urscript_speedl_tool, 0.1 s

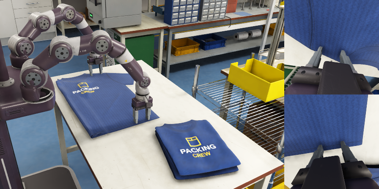R 15 817 1188, 0 100 0, 88 0 48, 60. L -296 817 1726, 0 100 1, -87 1 -49, 60. Base. Camera 1637, 1 49 87, 100 -2 0

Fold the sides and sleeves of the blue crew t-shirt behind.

speedl(in_tool([0.000, 0.001, 0.011, 0.00, 0.00, 0.00]), a=5) # right
rq_move(93) # right
speedl(in_tool([0.000, -0.001, 0.010, 0.00, 0.00, 0.00]), a=5) # left
rq_move(93) # left
set_base([0.000, 0.000, 0.00])
